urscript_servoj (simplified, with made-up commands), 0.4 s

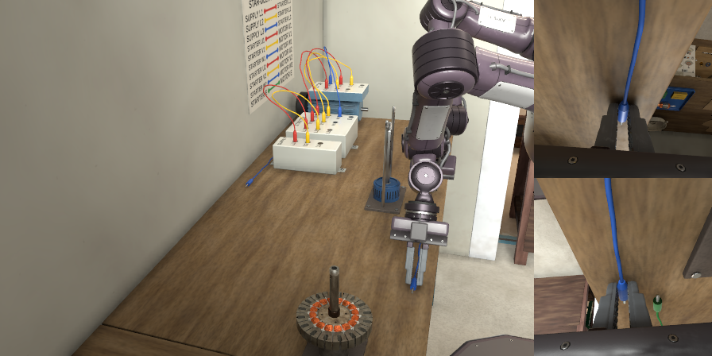R joints 113 -10 -132 110 -71 19 -72, 337 -111 15, 0 -53 -85, 100 1 0, 11. L joints 115 32 -147 126 -75 -8 -94, 336 332 15, -1 53 -85, -100 -2 0, 11. Torso joints 691. Base. Camera 287 1236 667, 33 -84 -43, -94 -35 -5
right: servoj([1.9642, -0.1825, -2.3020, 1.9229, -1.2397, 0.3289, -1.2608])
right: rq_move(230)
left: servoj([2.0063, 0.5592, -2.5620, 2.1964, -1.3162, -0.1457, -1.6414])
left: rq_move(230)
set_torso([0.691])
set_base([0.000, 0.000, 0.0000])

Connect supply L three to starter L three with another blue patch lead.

right: servoj([2.0390, -0.0910, -2.2505, 1.9947, -1.2404, 0.3508, -1.2619])
right: rq_move(255)
left: servoj([2.0660, 0.5304, -2.4792, 2.2504, -1.3691, -0.0411, -1.5896])
left: rq_move(255)
set_base([0.000, 0.000, -0.0003])
